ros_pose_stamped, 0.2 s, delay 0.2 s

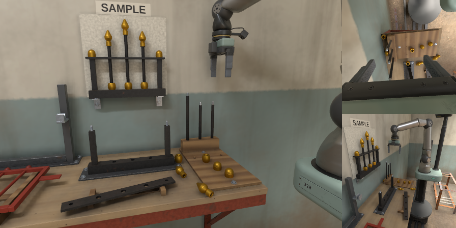R 250 -338 314, 0 0 -100, 0 100 0, 110. Base. Camera 598 363 312, -21 -96 -19, -98 22 -1
pose: {position: {x: 0.2496, y: -0.3382, z: 0.3144}, orientation: {x: 0.000, y: 1.000, z: 0.000, w: 0.001}}
gripper: {position: 0.1100}
base: {forward: 0.0000, left: 0.0000, turn_left: 0.000}

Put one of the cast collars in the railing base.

pose: {position: {x: 0.2519, y: -0.3381, z: 0.3138}, orientation: {x: 0.000, y: 1.000, z: 0.000, w: 0.000}}
base: {forward: 0.0492, left: 0.0000, turn_left: -0.001}
